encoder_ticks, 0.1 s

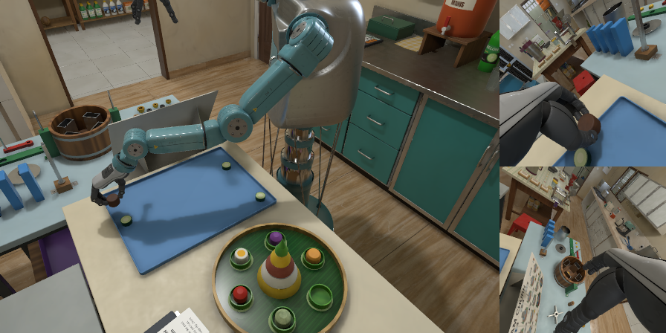R joints 106 2 -66 80 60 -106 69, 504 35 479, 0 0 -100, 100 0 0, 96, tips 15 -12 123, 21 106 124, 4 106 125. L joints 47 18 -1 48 9 -53 17, 645 412 70, 5 -7 -100, -91 -42 -2, 29, tips 15 -25 124, 21 -69 125, 5 -69 125. Torso joints 376. Base. Camera 240 1146 813, -2 -76 -65, -100 3 0
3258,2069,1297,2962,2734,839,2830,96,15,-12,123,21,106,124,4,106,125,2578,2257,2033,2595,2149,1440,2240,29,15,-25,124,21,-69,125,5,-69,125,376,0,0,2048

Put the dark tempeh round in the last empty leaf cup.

3258,2069,1297,2962,2734,839,2830,96,15,-12,123,21,106,124,4,106,125,2495,2305,2072,2786,2181,1319,2248,14,16,-34,122,21,-62,123,5,-67,124,376,0,0,2048
